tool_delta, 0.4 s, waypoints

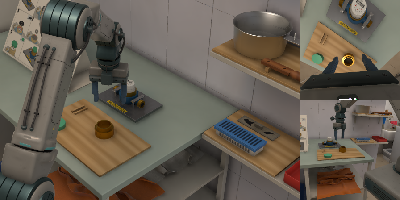R -109 877 1274, 0 100 0, 99 0 -12, 75. Base. Camera 1786, 1 57 82, 100 -2 0

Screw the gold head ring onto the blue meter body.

R454489539500499458500 B500500500
